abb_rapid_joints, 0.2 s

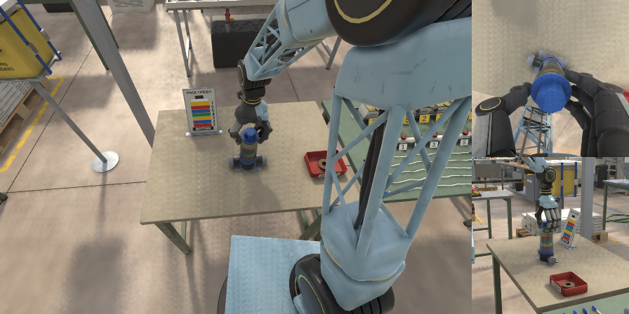R joints -24 18 -3 120 1 42 84, 560 196 197, 0 0 -100, 44 -90 0, 68, tips 0 -45 176, 30 35 178, 0 46 178, -30 34 177. Torso joints 486. Camera 12 209 827, 58 4 -82, 7 -100 0
MoveAbsJ [-24.1,18.3,-3.0,119.7,1.1,42.3,83.9], vmax, fine, tool0;
g_MoveTo 67.8;
Set_thumb [0.0,-45.1,175.7];
Set_index [30.3,35.3,177.7];
Set_middle [0.0,45.9,177.7];
Set_ring [-30.3,33.7,177.4];
Set_torso [486.4];

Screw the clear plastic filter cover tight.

MoveAbsJ [-27.2,18.6,-7.0,119.5,3.2,42.4,104.2], vmax, fine, tool0;
g_MoveTo 52.9;
Set_thumb [0.0,-21.1,170.6];
Set_index [30.3,27.1,176.0];
Set_middle [0.0,32.4,176.0];
Set_ring [-30.3,27.4,176.1];
